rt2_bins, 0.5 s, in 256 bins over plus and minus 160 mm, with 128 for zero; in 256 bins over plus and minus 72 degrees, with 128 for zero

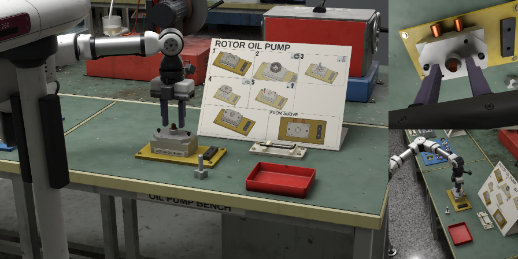R 729 -76 946, -1 0 -100, 11 -99 0, 37. Base. Camera -720 -910 1552, 83 44 -35, 46 -89 -2

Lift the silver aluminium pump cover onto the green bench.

0 128 127 116 128 128 128 255 128 128 128
